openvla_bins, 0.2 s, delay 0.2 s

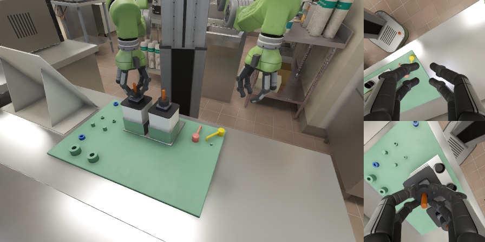R -167 -110 657, -4 77 64, 81 -35 47, 15, tips 19 -15 146, 18 16 146, -18 16 146, -18 -16 146. L 223 -85 583, -4 77 64, 61 53 -59, 21, tips 18 18 147, 18 -18 146, -18 -18 147, -18 18 147. Base. Camera 1353, 4 -76 -64

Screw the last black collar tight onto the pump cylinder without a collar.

128 129 128 125 191 182 0 128 128 128 128 128 128 128 128 128 128 128 128 128 128 128 128 128 128 43 128 128 128 128 128 128 128 128 128 128 128 128 128 128 128
